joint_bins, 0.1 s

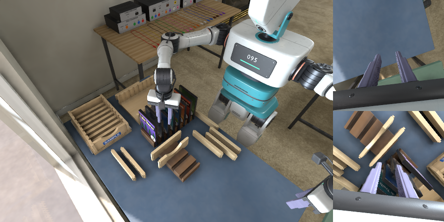R joints 95 19 -85 65 -88 98 12, 568 -125 992, 0 0 -100, 56 -83 0, 36. L joints 104 65 -93 78 -79 100 -89, 478 437 1008, -3 -13 -99, -98 22 0, 38. Torso joints 353. Base. Camera 917 279 1693, -43 -48 -77, -74 68 -1

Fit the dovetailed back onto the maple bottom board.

128 123 127 123 127 128 142 73 128 128 128 128 128 128 128 76 128 128 128 128
